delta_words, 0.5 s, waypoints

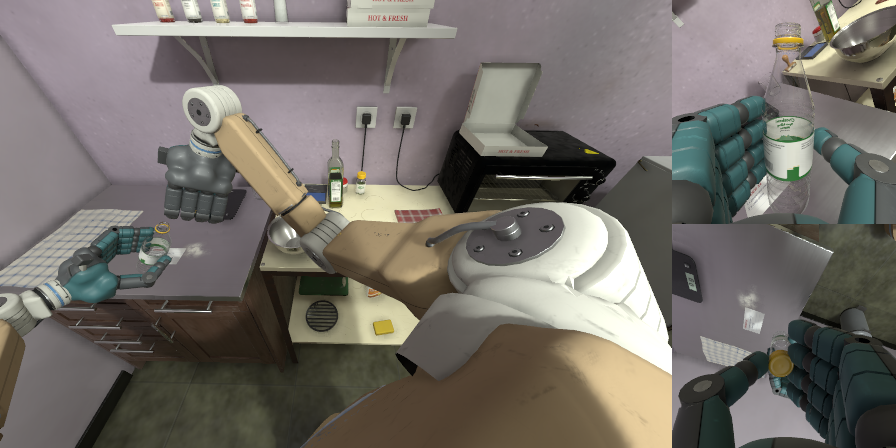R -345 368 455, -48 88 2, 27 16 -95, 20, tips 0 -30 180, 43 15 183, 14 15 183, -14 15 183, -43 15 183. L -511 500 435, 41 26 87, 70 52 -49, 51, tips 0 45 179, 43 -32 183, 14 -32 183, -14 -32 183, -43 -32 183. Camera 641, 0 68 74, 100 -1 0

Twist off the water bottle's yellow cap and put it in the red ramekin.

R right 110 down 50 away 40 tipnear 12 cw 14 tipleft 2 close 15t500523492i500490496m500487494r500488494l500490496 L right 2 away 2 close 14t500476494i500510497m500511497r500511497l500511498
